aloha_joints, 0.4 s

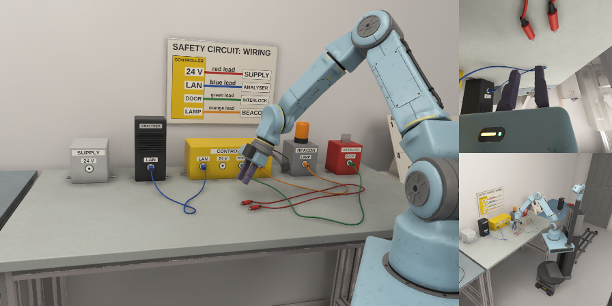R joints 57 42 39 113 -4 30 -88, 526 -162 900, 29 35 -89, -76 65 0, 26. Torso joints 509. Base. Camera 162 744 1230, 41 -88 -25, -90 -43 6
[1.000, 0.732, 0.679, 1.971, -0.072, 0.526, -1.539, 0.36, 0.509, 0.000, 0.000, 0.000]

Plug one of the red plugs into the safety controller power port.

[1.021, 0.776, 0.680, 1.977, -0.162, 0.573, -1.651, 0.36, 0.509, 0.000, 0.000, 0.000]
